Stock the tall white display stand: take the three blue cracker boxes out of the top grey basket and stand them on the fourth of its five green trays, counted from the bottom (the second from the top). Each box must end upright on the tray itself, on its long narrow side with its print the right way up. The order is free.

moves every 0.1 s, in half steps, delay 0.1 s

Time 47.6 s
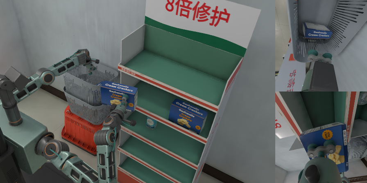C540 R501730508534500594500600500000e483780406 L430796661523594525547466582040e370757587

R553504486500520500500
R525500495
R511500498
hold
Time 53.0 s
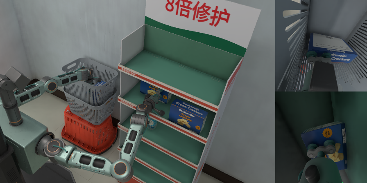C540 R545746546554500584500600500040e497772431 L429836655513599509549486586000e371775590

R426484420499488502500 L510406514511500491500
R421486417499486502500 L510404514513500492500
R418486418500486500500 L510404514513500492500
R416486418500484500500e454524430 L508402510510500492500
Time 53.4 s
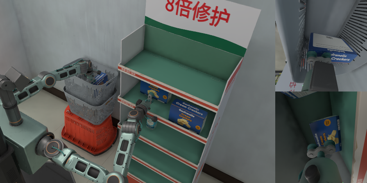C540 R531743530547500588500600500040e490776416 L430817658517597516548478585000e369764589

R412488427497482501500e454522437 L502398504509500494500e498456489
R405492445497478501500 L495392497509500494500e495448487
R399498484500470500500 L492390487506500495500e490436483
R397500524500464500500 L491386484506500495500e484428482
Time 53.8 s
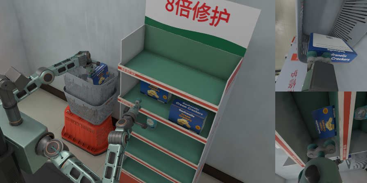C540 R513741515537500593500600500040e481781403 L430797658521595521547471584000e369754586

R396506553500460500500 L489388480508502496500e483430479
R398508564500460500500 L486392474508506496500e478428475
R403508567500462500500 L484404455505514496500e458408476
R405510571498464499500 L481420436505524496500e433394478
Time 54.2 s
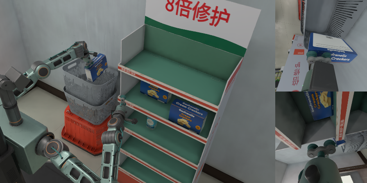C540 R492741523512500599500600500040e482780405 L427774653524594524548467582000e366739582

R409516576499470497500 L480444423505534496500e415396486
R416520581502476494500 L480464416507538497500e404412492
R422524585501482491500 L480476416505540496500e405428498
R426526587501486491500 L480478416505540496500
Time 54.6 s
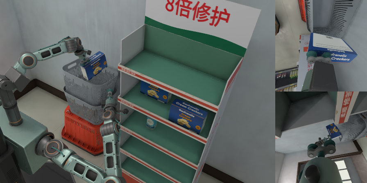C540 R473744539490500600503600500040e490775417 L423762638529593522563464569000e350719579

R431528591502490489500 L480478416503540495500
R435530591501494488500 L480480416503540495500
R438532591502498487500 L479480418503540495500
R440534592503500485500 L479480418505538496500
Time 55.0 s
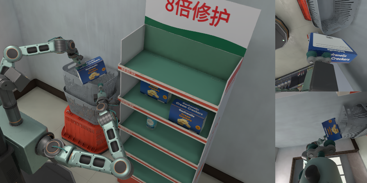C540 R459750558483501598510599501040e498769437 L419758621536592515579461547000e333709577

R445536591503502485500 L479482420504536498500
R451534585503504488500 L482484427502534497500
R464526567502504489500e501508595 L487488445501528496500
R476518546503504492500e498506564 L490490464499518497500
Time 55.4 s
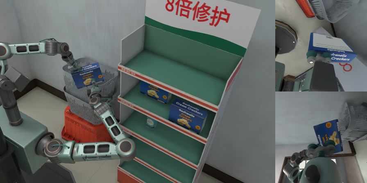C540 R447757576483501599520598503040e502766462 L415754604540591508589460523000e322704574

R489510524e499504530 L496496481499510497500
R498502506501502498500e498500513 L500498493
hold
hold
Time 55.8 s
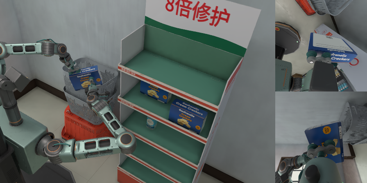C540 R444760583485500599524597504040e501767470 L414753599541591505590459515000e319703574

R500500500
hold
R500500507500500500460
R497502522 L500498500498500496500
R495502535501500503500
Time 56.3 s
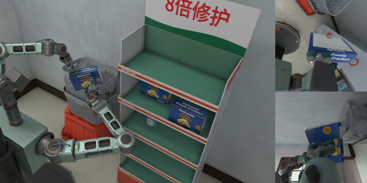C540 R444759583485500599524597504040e501767471 L414753599541591505590459515000e319703574

R495502543
R496502538
R496502527
R499500516
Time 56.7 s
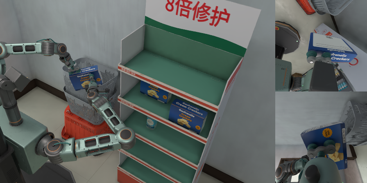C540 R443760591485500599523597504000e500768478 L414753599541591504590459515000e319704574

hold
R499500504
hold
hold
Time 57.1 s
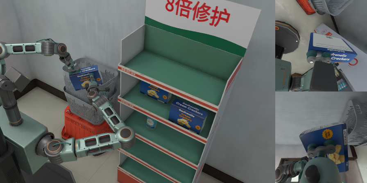C540 R443760593485499599523597504000e500768480 L414753599541591504590459516000e319704574

L501500498500502500530
hold
hold
R498500503
